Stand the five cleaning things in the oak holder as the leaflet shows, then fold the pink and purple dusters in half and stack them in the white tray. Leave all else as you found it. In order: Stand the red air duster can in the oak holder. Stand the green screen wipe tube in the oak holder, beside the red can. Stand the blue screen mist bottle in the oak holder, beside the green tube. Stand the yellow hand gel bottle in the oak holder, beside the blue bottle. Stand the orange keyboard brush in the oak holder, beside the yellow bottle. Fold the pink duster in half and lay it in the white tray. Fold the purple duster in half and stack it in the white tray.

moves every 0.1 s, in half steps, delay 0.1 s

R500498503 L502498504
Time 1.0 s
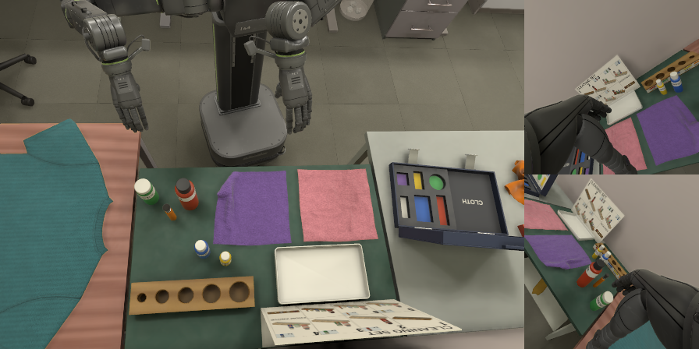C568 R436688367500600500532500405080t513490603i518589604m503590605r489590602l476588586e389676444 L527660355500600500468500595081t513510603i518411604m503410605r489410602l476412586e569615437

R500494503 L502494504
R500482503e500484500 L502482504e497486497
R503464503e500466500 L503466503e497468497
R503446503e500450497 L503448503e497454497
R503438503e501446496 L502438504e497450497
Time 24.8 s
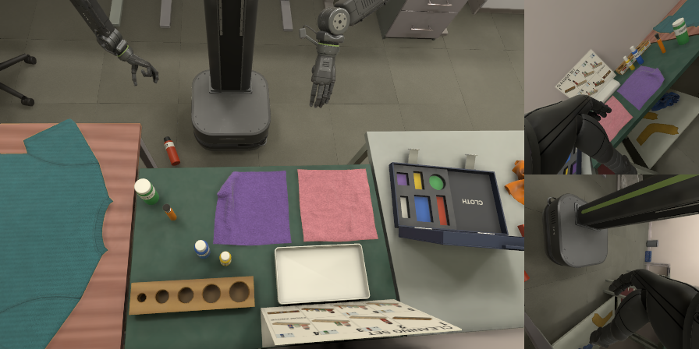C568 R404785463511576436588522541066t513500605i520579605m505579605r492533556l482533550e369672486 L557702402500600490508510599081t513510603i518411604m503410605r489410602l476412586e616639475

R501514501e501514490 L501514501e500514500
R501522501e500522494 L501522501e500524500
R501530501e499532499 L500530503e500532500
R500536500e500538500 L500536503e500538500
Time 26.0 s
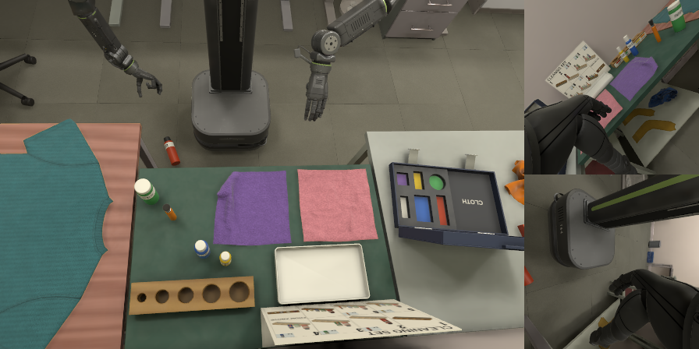C568 R404807462512576437588522542066t513500605i520579605m505579605r492533556l482533550e370695485 L557724402500600490508510599081t513510603i518411604m503410605r489410602l476412586e616661475

R500552503e500552500 L501552501e500552500
R501552501e500552500 L501552501e499552499
R500552500e500554500 L500552503e499554499
R500550500e500552500 L500550503e500552500
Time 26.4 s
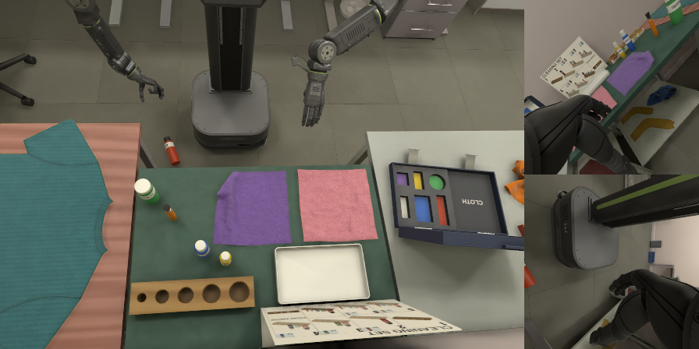C568 R404816463511576437588522542066t513500605i520579605m505579605r492533556l482533550e370702485 L557732402500600490508510599081t513510603i518411604m503410605r489410602l476412586e616668475

R500552500e500552500 L499550501e499552499
R501550501e500550500 L500550500e500552500
R501548501e500550500 L501548501e500552500
R500546503e500548500 L501548501e500548500
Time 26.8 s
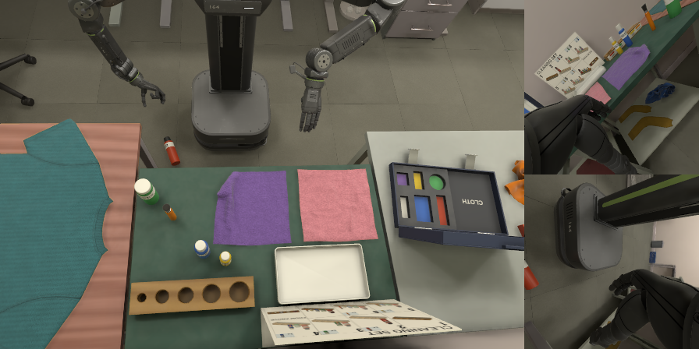C568 R404826462512576437588522542066t513500605i520579605m505579605r492533556l482533550e370714485 L557743402500600490508510599081t513510603i518411604m503410605r489410602l476412586e616680475

R499546501e500548500 L500546503e500548500
R499548501e500548500 L500548503e499548499
R500548500e500550500 L500548503e500548500
R501548501e500550500 L501548501e500548500
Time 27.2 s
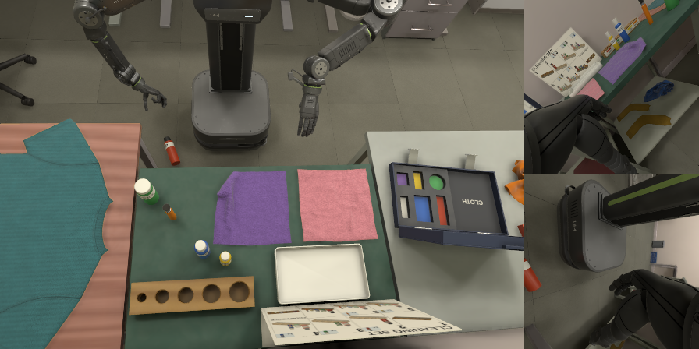C568 R404834463511576437588522542066t513500605i520579605m505579605r492533556l482533550e370722485 L557751402500600490508510599081t513510603i518411604m503410605r489410602l476412586e616688475

R501548501e500548500 L500546500e500550500
R501548501e500548500 L500546500e500550500
R500546500e499548499 L500548503e500548500
R500550500e499550499 L500550503e500550500
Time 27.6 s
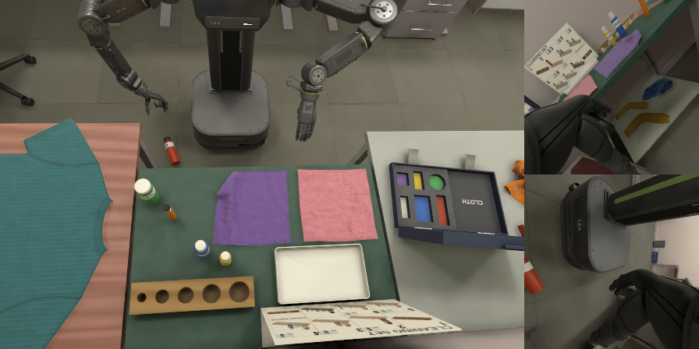C568 R404843463511576437588522542066t513500605i520579605m505579605r492533556l482533550e370731485 L557760402500600490508510599081t513510603i518411604m503410605r489410602l476412586e616697475

R500552500e500554500 L500552503e500554500
R500552503e500552500 L501550501e500552500
R500550503e500552500 L501552501e500552500
R500550500e500552500 L501552501e499552499
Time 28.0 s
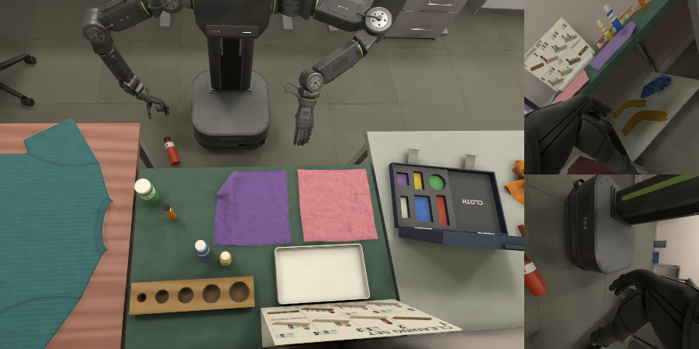C568 R404852463511576437588522542066t513500605i520579605m505579605r492533556l482533550e370740485 L557769402500600490508510599081t513510603i518411604m503410605r489410602l476412586e616706475

R500552500e500552500 L499552501e499552499
R500554500e501554499 L500552500e499554499
R500552500e501552499 L500552500e500552500
R501548501e500550500 L501550501e500550500
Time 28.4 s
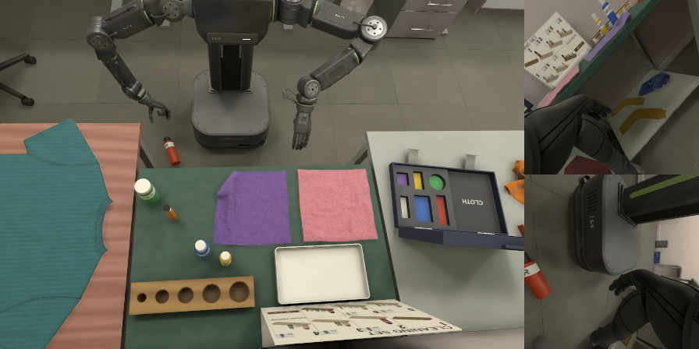C568 R404861462511576437588522542066t513500605i520579605m505579605r492533556l482533550e370747485 L557777402500600490508510599081t513510603i518411604m503410605r489410602l476412586e616713475

R500548503e500550500 L500548503e500550500
R500548503e500550500 L500548503e500550500
R499548501e500548500 L500546503e500548500
R500548500e500548500 L501546501e500548500
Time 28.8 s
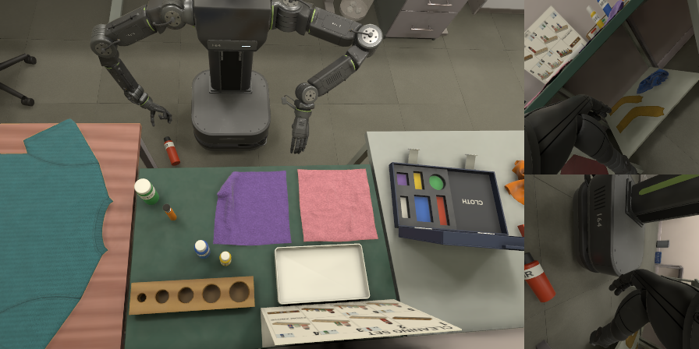C568 R404870463511576437588522542066t513500605i520579605m505579605r492533556l482533550e370758485 L557787402500600490508510599081t513510603i518411604m503410605r489410602l476412586e616724475

R500548500e500550500 L500548500e500548500
R500548500e500550500 L500548500e500550500
R501544501e497546500 L499546501e500548500
R501540501e496540502 L500540503e500548503
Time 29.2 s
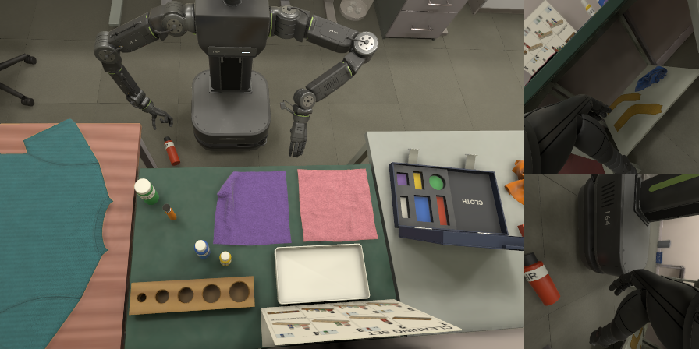C568 R404878462512576437588522542066t513500605i520579605m505579605r492533556l482533550e370765485 L557795402499600490508510599081t513510603i518411604m503410605r489410602l476412586e616731475

R500532500e496534502 L501532501e500540503
R500524500e497526500 L501522501e501530501
R500516500e499516499 L500514500e500518500
hold
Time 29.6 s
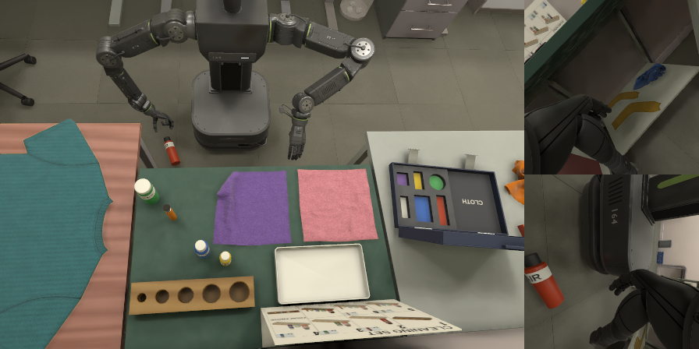C568 R404885462511576437588522542066t513500605i520579605m505579605r492533556l482533550e369772485 L557801402500600490508510599081t513510603i518411604m503410605r489410602l476412586e616739475

hold
hold
hold
R501506501 L501508501
R501518501e500518500 L501518501e500518500
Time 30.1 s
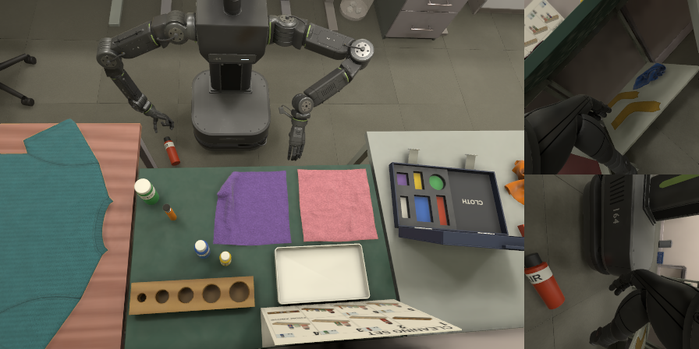C568 R404885463511576437588522542066t513500605i520579605m505579605r492533556l482533550e369772485 L557802402500600490508510599081t513510603i518411604m503410605r489410602l476412586e616739475

R500532500e500534500 L500532503e500532500
R500546500e500546500 L499546501e500546500
R500556500e503556500 L499556501e500552497
R501562501e506562500 L501562501e500556497
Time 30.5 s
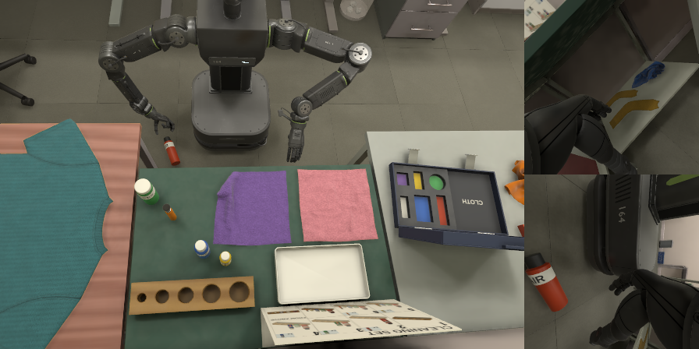C568 R404893462511576437588522542066t513500605i520579605m505579605r492533556l482533550e370780485 L557810402499600490508510599081t513510603i518411604m503410605r489410602l476412586e616746475

R501558501e503558500 L501558501e499554499
R499552501e500552500 L501552501e500552500
R499550501e500550500 L500550500e500552500
R499548501e500548500 L500546500e500550500
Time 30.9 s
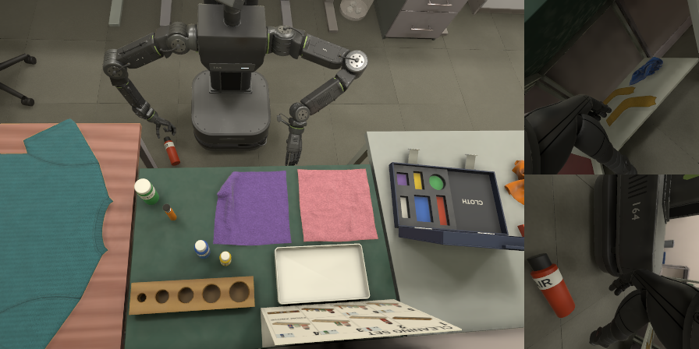C568 R404902463512576437588522542066t513500605i520579605m505579605r492533556l482533550e370788485 L557819402500600490508510599081t513510603i518411604m503410605r489410602l476412586e616753475

R500548500e500548500 L501548501e500548500
R500548500e500550500 L501548501e500550500
R500550500e500550500 L500550503e500550500
R500548500e500550500 L499548501e500550500
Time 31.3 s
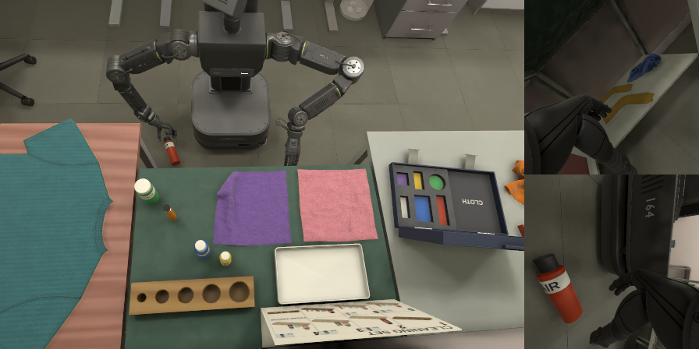C568 R404911463512576437588522542066t513500605i520579605m505579605r492533556l482533550e370796485 L557828402500600490508510599081t513510603i518411604m503410605r489410602l476412586e616762475

R501548501e500548500 L499548501e500548500
R500546500e500548500 L500546500e500548500
R500548500e500548500 L501548501e500548500
R500548500e500548500 L501548501e500548500
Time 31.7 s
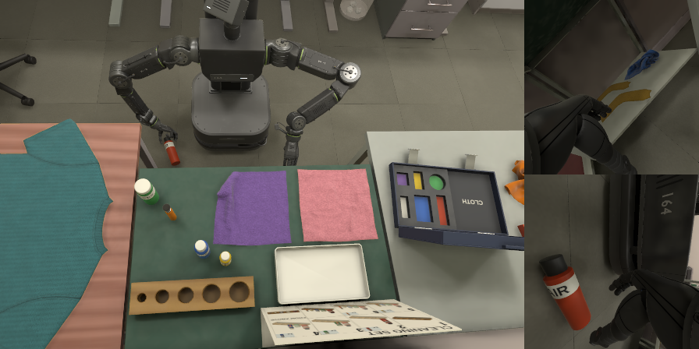C568 R404920463511576437588522542066t513500605i520579605m505579605r492533556l482533550e370807485 L557837402500600490508510599081t513510603i518411604m503410605r489410602l476412586e616773475

R500544500e497546500 L500544500e500548500
R500534500e493536502 L500534500e500544503
R500522500 L500520500e502532504
Re497510500 Le501514501
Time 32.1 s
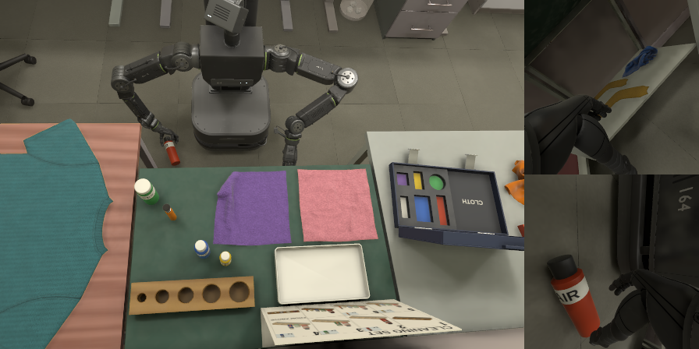C568 R404927463511577437588522542066t513500605i520579605m505579605r492533556l482533550e369814485 L557844402500600490508510599081t513510603i518411604m503410605r489410602l476412586e616781475

hold
hold
hold
hold
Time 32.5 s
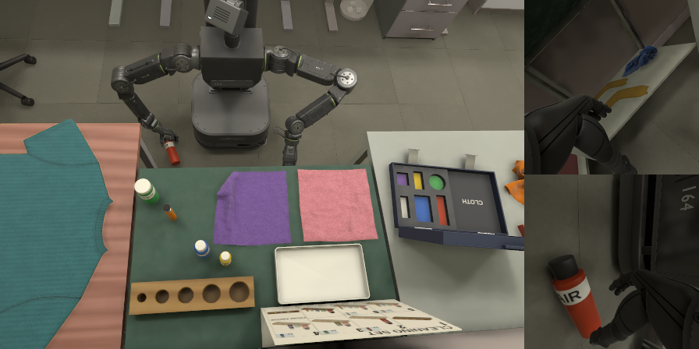C568 R404927463511576437588522542066t513500605i520579605m505579605r492533556l482533550e369814485 L557844402500600490508510599081t513510603i518411604m503410605r489410602l476412586e616781475

hold
R502520507500504500500t500496500i500504500m500504500
R503540511500506500500
R503558511500506500500
R500562506
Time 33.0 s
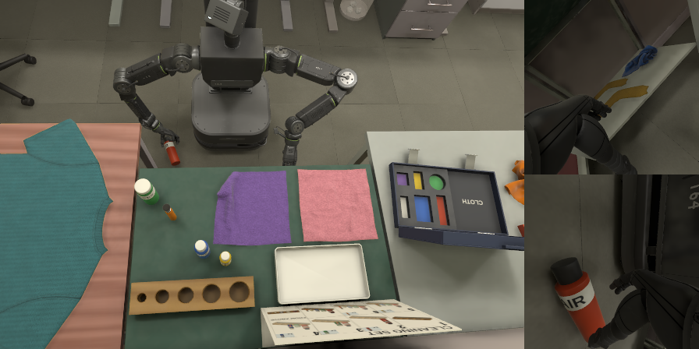C568 R404932464510577436589521540074t513496605i520583605m505582605r492533556l482533550e370817485 L557844402500600490508510599081t513510603i518411604m503410605r489410602l476412586e616781475

R496562502
R491556498500502500500
R491546498
R491534498
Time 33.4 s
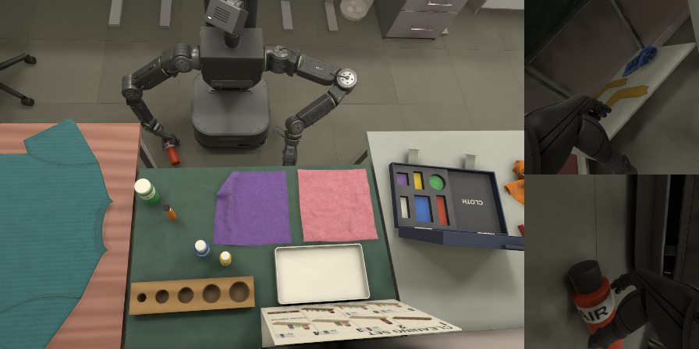C568 R403943464510576436590521539074t513496605i520583605m505583605r492533556l482533550e378829485 L557844402499600490508510599081t513510603i518411604m503410605r489410602l476412586e616781475

R496520499
hold
hold
hold
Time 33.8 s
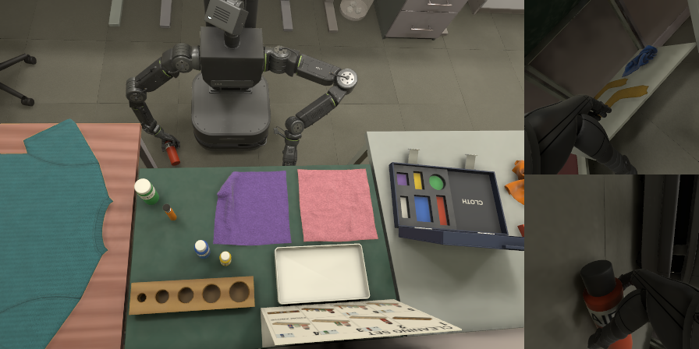C568 R403946464509577436590521539074t513496605i520583605m505583605r492533556l482533550e380832485 L557844402500600490508510599081t513510603i518411604m503410605r489410602l476412586e616781475

hold
hold
hold
R499500499
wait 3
Rt500502500i500498500m500497500
Rt500504500i500495500m500495500
Rm500495500
Rt500504500i500496500m500495500
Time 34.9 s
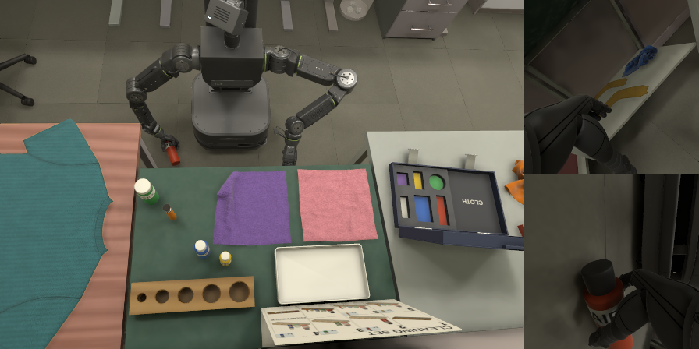C568 R402946463509577436590521539068t513499605i520579605m505579605r492533556l482533550e380832484 L557844402500600490508510599081t513510603i518411604m503410605r489410602l476412586e616781475

Rt500504500i500496500m500495500
Ri500496500m500495500
Rt500503500i500496500m500495500
Rt500503500i500496500m500495500
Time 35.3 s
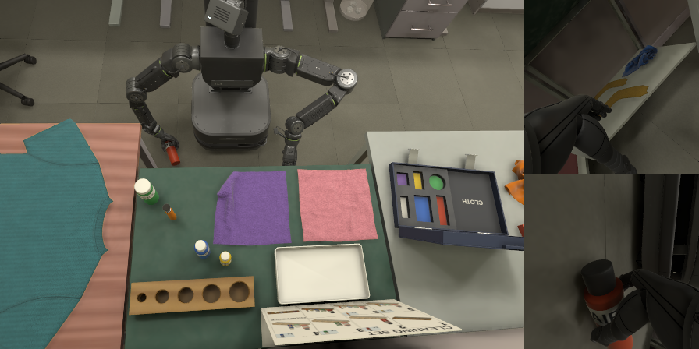C568 R402946463509577436590521539057t513503605i520574605m505573605r492533556l482533550e380832484 L557844402500600490508510599081t513510603i518411604m503410605r489410602l476412586e616781475

Rt500503500i500496500m501500500
Rt500503500i500495500m500502500
Rt500504500i500495500m500502500
Ri501500500
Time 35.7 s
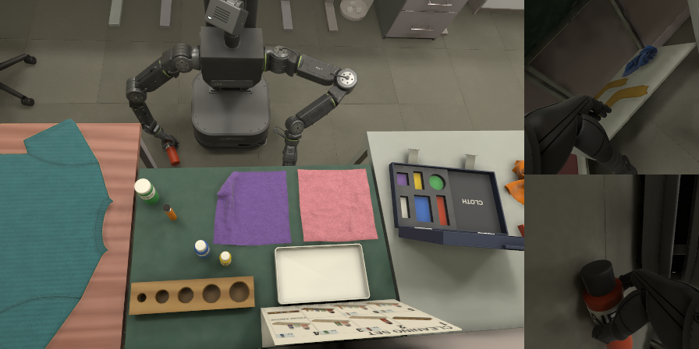C568 R402946463509577436590521539052t513506605i520570605m505573605r492533556l482533550e380832484 L557844402500600490508510599081t513510603i518411604m503410605r489410602l476412586e616781475

Rt500506500i500497500m500496500
Rt501521498i499489499m500489498r500500498l500500498
Rt502534492i498481497m499483496l501500498
Rt503537489i498479496m499482495r500500497l501500498
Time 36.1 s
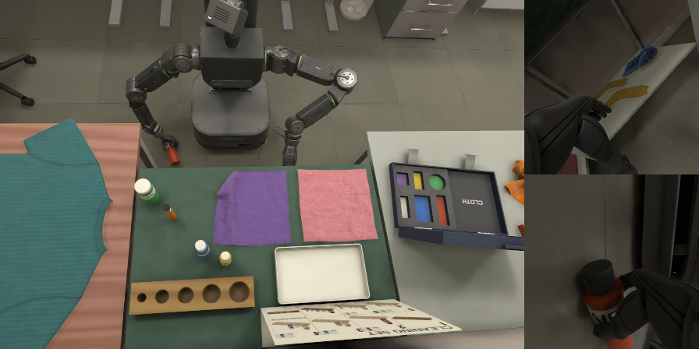C568 R402946463509577436590521539047t513509605i520569605m505570605r492533554l482533549e380832484 L557844402500600490508510599081t513510603i518411604m503410605r489410602l476412586e616781475

R500492500t503538488i498477495m500480495l501500498e501492496 L500494503e500494500
R500482500m500479495r500500498e501482496 L500482503e500482500
R500466500r500500498l500500498e501466499 L501468501e500468500
R500452500r500500498l500500498e500454500 L500454500e500456500
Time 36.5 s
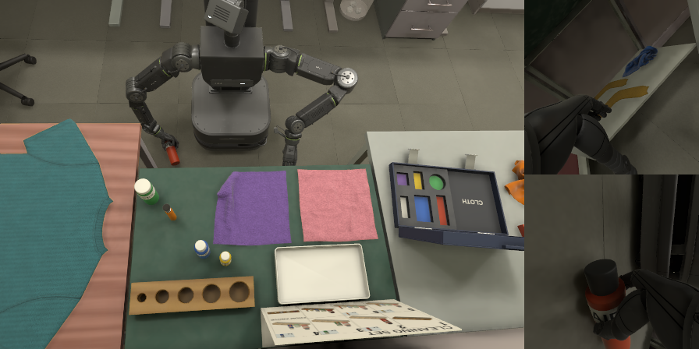C568 R402943463509577436590521539046t514510605i520568605m505570605r492533552l483533547e380830484 L557842402500600490508510599081t513510603i518411604m503410605r489410602l476412586e616778475

R500438500e494440500 L500442500e500446500
R500432500t502538488r500500498l500501498e489434501 L500434500e501442501
R500440500e493440502 L500440500e501446501
R500446500e497448500 L501446501e500450500
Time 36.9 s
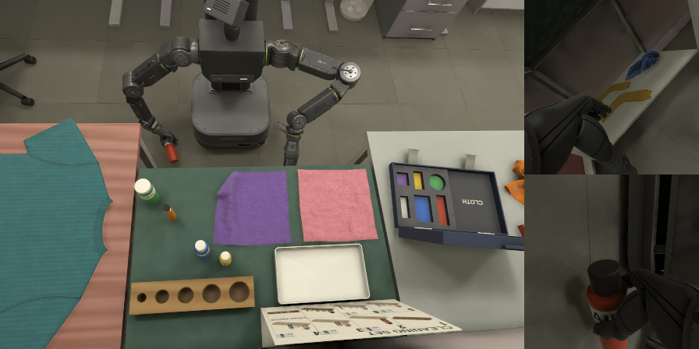C568 R402934463509577436590521539046t514510605i520568605m505570605r492533550l482534545e379821484 L557832402499600490508510599081t513510603i518411604m503410605r489410602l476412586e616771475

R500450500r500501499l500501499e500450500 L500450503e500452500
R500448500e499448499 L500448503e500450500
R500450500e500452500 L499450501e500452500
R500450500r500501499e500450500 L500450500e499452499
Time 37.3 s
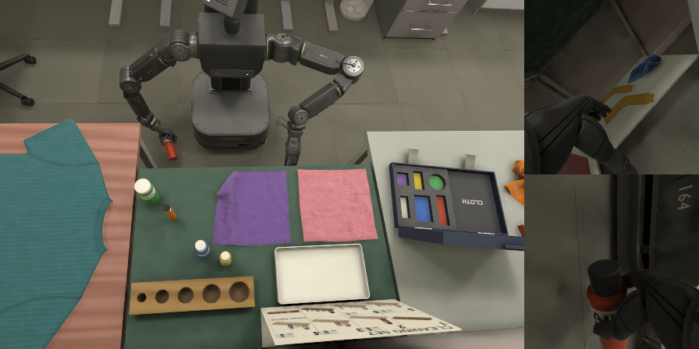C568 R402924463509577436590521539046t514510605i520568605m505570605r492534548l482535543e379810484 L557822402500600490508510599081t513510603i518411604m503410605r489410602l476412586e616760476

R500450500e500452500 L500452500e499452499
R500450500e500450500 L501452501e500452500
R499452501e501452501 L501452501e500452500
R499450501r499501499e500450500 L501450501e500452500
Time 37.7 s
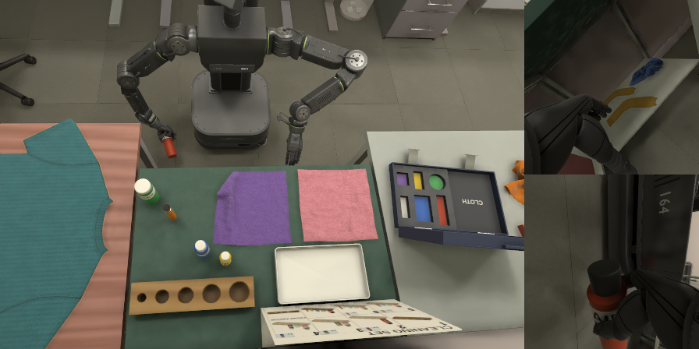C568 R402915463509577436590521539046t514510605i520568605m505570605r492535548l482535543e379801484 L557814402500600490508510599081t513510603i518411604m503410605r489410602l476412586e616752476

R501452501e501452501 L500452500e499452499
R501450501e500452500 L500452500e499452499
R501456501e504456501 L499458501e500452497
R500464500e508466499 L500466503e498458496
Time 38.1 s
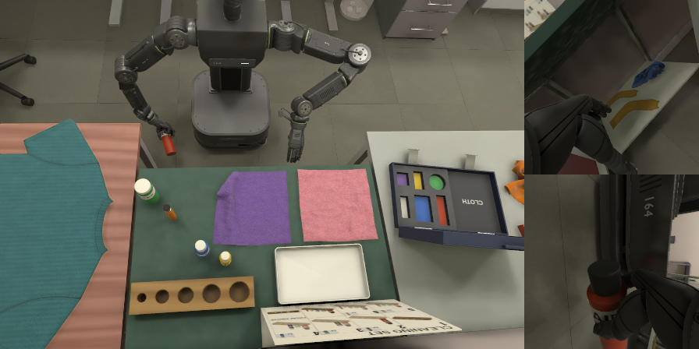C568 R402907463509577436590521539046t514510605i520568605m505570605r491536547l482535543e379793484 L557805402499600490508510599081t513510603i518411604m503410605r489410602l476412586e616743475

R500480500e510482498
Re506494500 L501492501
hold
hold
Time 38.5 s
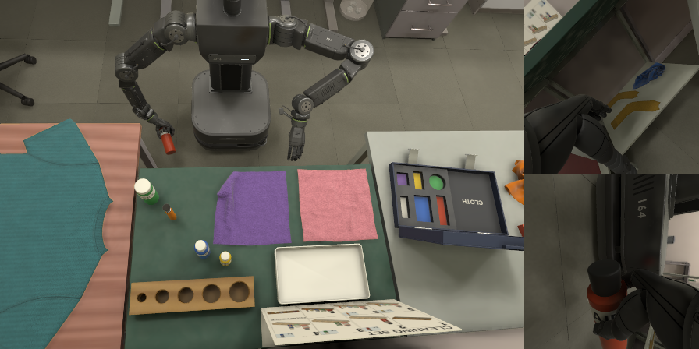C568 R402905463509577436590521539046t514510605i520568605m505570605r491536547l482535543e380791484 L557803402500600490508510599081t513510603i518411604m503410605r489410602l476412586e616740475

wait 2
R504496496500502500500
R513494485503510503500
R526492467507520504500
R538488451513530503500
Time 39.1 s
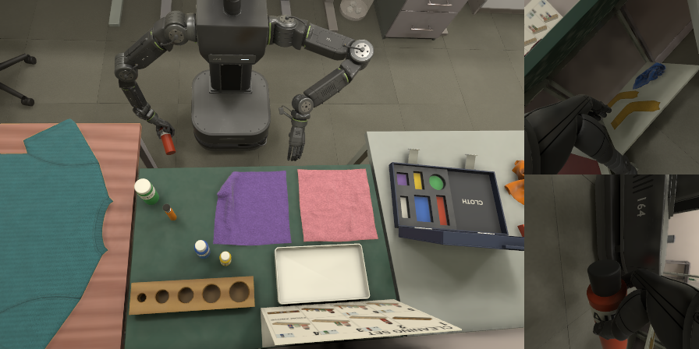C568 R403905462508577437590522537046t514510605i520568605m505570605r491536547l482535543e380791484 L557803402500600490508510599081t513510603i518411604m503410605r489410602l476412586e616740475

R551482436517540502500
R563474423521548500500e493492499
R574464413527554500500t501538488e498498506
R584452406532558497500
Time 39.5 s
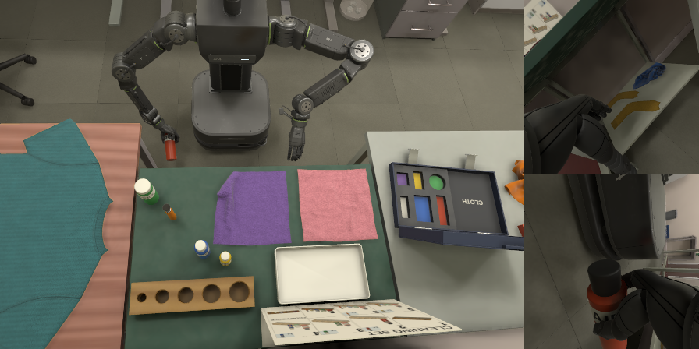C568 R413902450490584447597520515046t514510605i520568605m505570605r491536547l482535543e379789483 L557803402500600490508510599081t513510603i518411604m503410605r489410602l476412586e616740475

R590438398535564494500e508508488
R603420390540572488500e512504460
R612396383547580480500e516492428
R619374384551582470500e516474404
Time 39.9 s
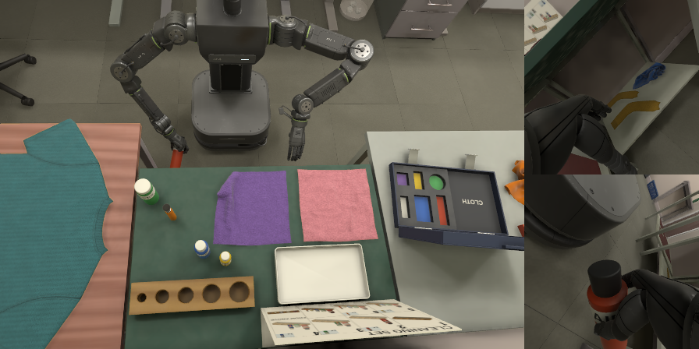C568 R429891433478594475596517479046t512510605i520568605m505570605r491536547l482535543e380789477 L557803402500600490508510599081t513510603i518411604m503410605r489410602l476412586e616740475

R622352392551582460500e514458397
R631318397552586447500e509444406
R640276408551590433500e500442431
R637248429545584425500e492456466
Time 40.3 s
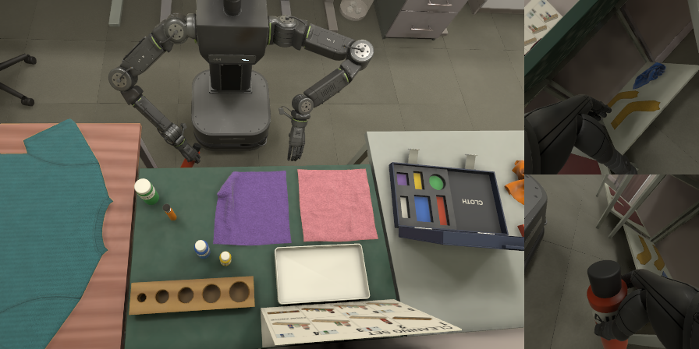C568 R449869417495599509581509442046t512510605i520568605m505570605r491536547l482535543e382783464 L558803402500600490508510599081t513510603i518411604m503410605r489410602l476412586e616740475

R620246462535568427500e487476497
R593268492523552435500e487488512
R570300514515538447500e485492516
R550336528509526457500t505538488m500479494r500501500
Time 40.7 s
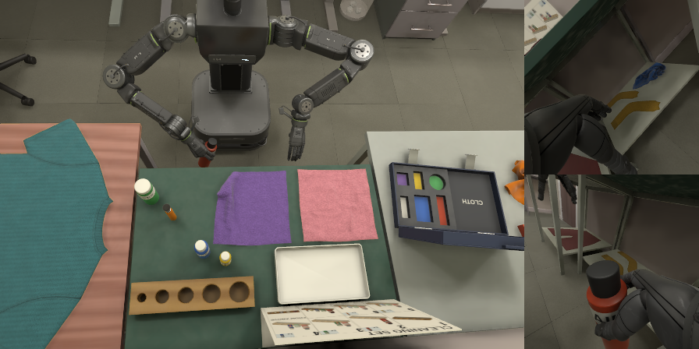C568 R474821408547585523547498412046t511510604i520568605m505570605r491536547l482535543e379777461 L558803402499600490508510599081t513510603i518411604m503410605r489410602l476412586e616740475

R534372531505518467500
R523408528503512476500
R514442520503508484500
R505470512
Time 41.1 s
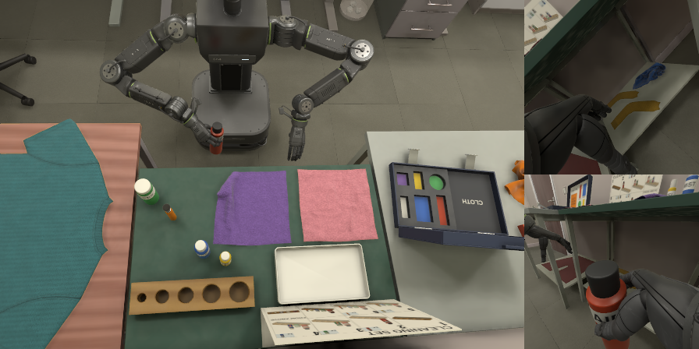C568 R481799413565574519535493407046t511510605i520568605m506570605r491536547l482535543e378775463 L558803402499600490508510599081t513510603i518411604m503410605r489410602l476412586e616740475

hold
R500496503
Rt506538488
hold
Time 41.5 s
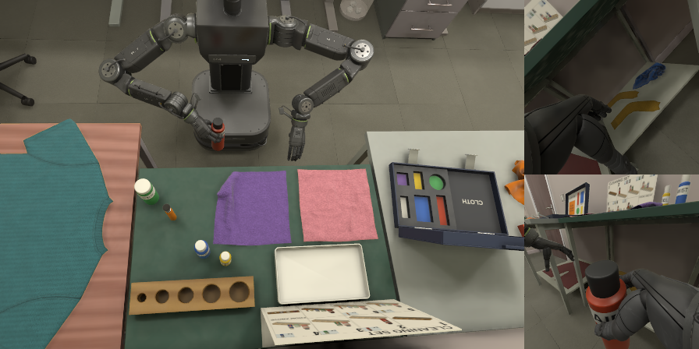C568 R481797414567572519534493406046t512510605i520568605m506570605r491536547l482535543e377775463 L558803402499600490508510599081t513510603i518411604m503410605r489410602l476412586e616740475

hold
hold
hold
R500498503
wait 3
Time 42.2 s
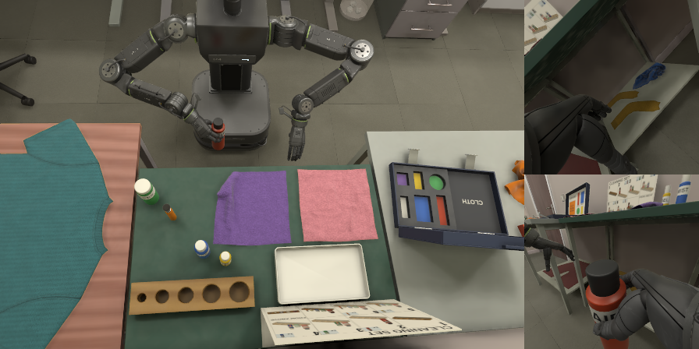C568 R481797414567572519534493406046t514510605i520568605m506569605r491536547l482535543e378775463 L558803402499600490508510599081t513510603i518411604m503410605r489410602l476412586e616740475

R499496501
R499492501 L499494501
R499486501e500488500 L499486501e499488499
R500478500e501480499 L499478501e499480499
R501470501e501470499 L499470501e499470499
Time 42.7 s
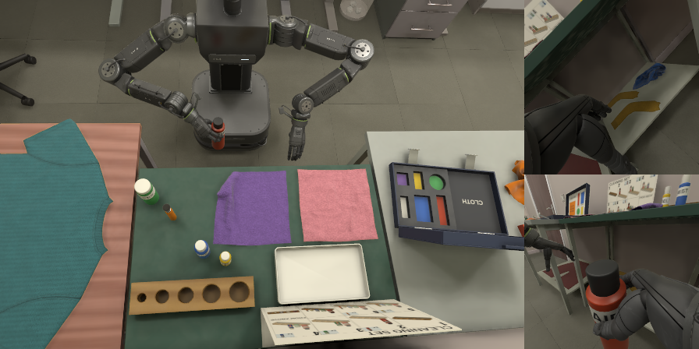C568 R481795414567572519534493406046t514510605i520568605m506569605r491536547l482535543e377773463 L557801402499600490508510599081t513510603i518411604m503410605r489410602l476412586e616738475

R500462503e501464499 L501464501e499464499
R499454501e500456500 L501456501e500456500
R499448501e500450500 L501448501e500450500
R499442501e501446499 L499440501e500446500
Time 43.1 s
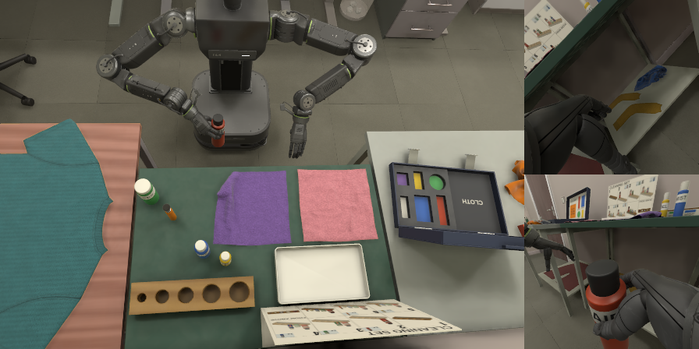C568 R481789414567572519534493406046t514510605i520568605m506569605r491536547l482535543e377768463 L558795402499600490508510599081t513510603i518411604m503410605r489410602l476412586e616733475

R499434501e500444497 L499434501e500444500
R499438501e500446497 L499440501e500446500
R499446501e500450497 L499446501e499450499
R501454501e501454499 L499454501e499456499
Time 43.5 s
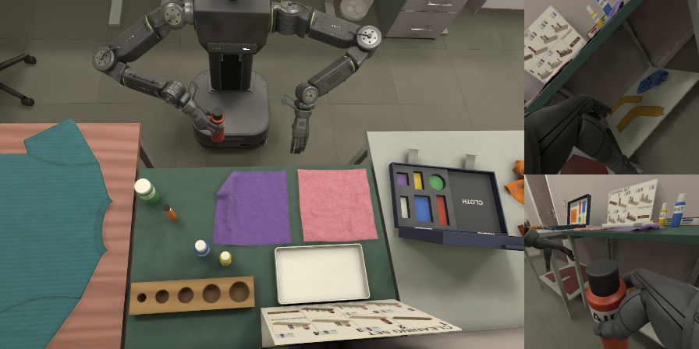C568 R481777414567572519534493406046t514510605i520568605m506569605r491536547l482535543e377756463 L557783402499600490508510599081t513510603i518411604m503410605r489410602l476412586e616721476

R501450501e501452499 L500450500e499452499
R500446503e501450499 L501448501e500450500
R499448501e500450500 L500450503e500450500
R499448501e500450500 L500450503e499450499
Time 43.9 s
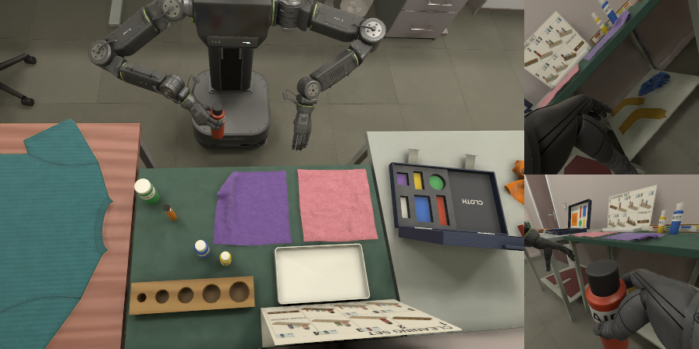C568 R481768414567572519534493406046t514510605i520568605m506569605r491536547l482535543e377748462 L558775402499600490508510599081t513510603i518411604m503410605r489410602l476412586e617713476

R499446501e500448500 L499446501e499448499
R499448501e500448500 L500448500e500448497
R499446501e500448500 L499446501e499448499
R499448501e501450499 L500448503e499448499
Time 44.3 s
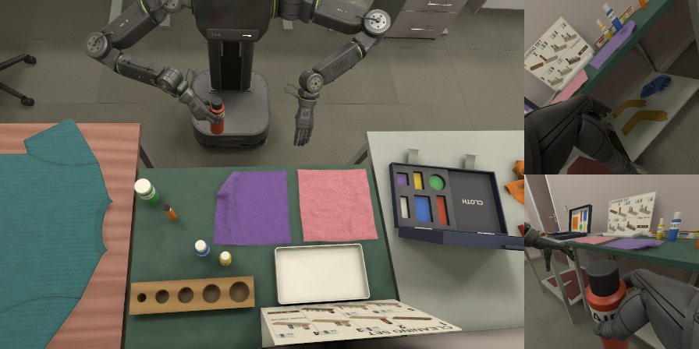C568 R481759414567572519534493406046t514510605i520568605m506569605r491536547l482535543e377739463 L558766402499600490508510599081t513510603i518411604m503410605r489410602l476412586e616704476

R500448503e501450499 L500448503e499450499
R500450503e501450499 L499450501e499450499
R500450500e501450499 L499450501e500452497
R500446500e501450499 L499448501e499450499
